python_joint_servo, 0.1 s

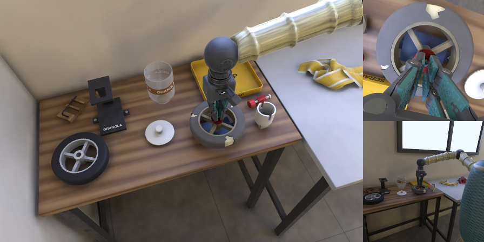R joints 120 52 60 115 105 77 -93, 663 -232 900, -1 1 -100, 50 87 1, 8. Torso joints 519. Camera 349 189 1612, 43 -37 -82, -71 -70 -6
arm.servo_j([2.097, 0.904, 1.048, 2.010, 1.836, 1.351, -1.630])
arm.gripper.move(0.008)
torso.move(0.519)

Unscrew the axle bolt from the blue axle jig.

arm.servo_j([2.074, 0.901, 1.078, 2.009, 1.824, 1.365, -2.071])
arm.gripper.move(0.000)
